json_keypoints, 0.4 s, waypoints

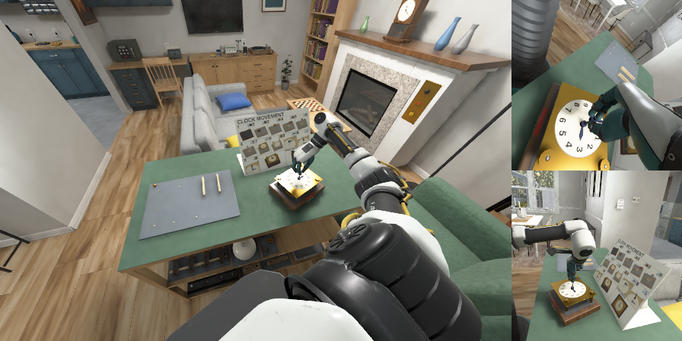R 374 -529 138, 0 0 -100, 25 97 0, 5, tips 15 35 124, 23 54 125, 6 55 125, -10 43 55, -22 42 50. Base. Head -35 46. Camera 57 -54 698, 57 -40 -72, -58 -81 0
{"arm": {"points": [373.9, -529.1, 258.4, 370.7, -540.9, 138.4, 377.0, -516.4, 138.5], "thumb": [14.8, 34.6, 123.8], "index": [23.1, 54.3, 125.3], "middle": [5.8, 55.3, 125.1], "ring": [-9.8, 43.4, 55.4], "little": [-22.0, 41.7, 50.4]}, "base": [0.0, 0.0, 0.000], "head": [-0.619, 0.800]}

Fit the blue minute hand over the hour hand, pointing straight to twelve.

{"arm": {"points": [373.7, -528.7, 250.6, 371.2, -537.8, 130.6, 376.1, -518.5, 130.6], "thumb": [14.5, 41.7, 121.8], "index": [22.2, 49.8, 123.6], "middle": [5.7, 51.5, 123.2], "ring": [-9.9, 43.7, 55.3], "little": [-21.6, 41.7, 50.4]}, "base": [0.1, -0.1, 0.000]}
